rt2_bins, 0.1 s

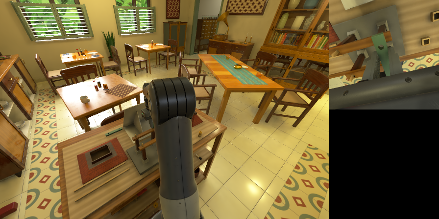R 493 -175 209, 0 -1 -100, 0 -100 1, 19. Base. Camera 11 101 719, 65 -48 -59, -59 -80 0

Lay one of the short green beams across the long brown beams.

0 128 128 128 128 128 128 255 128 128 128
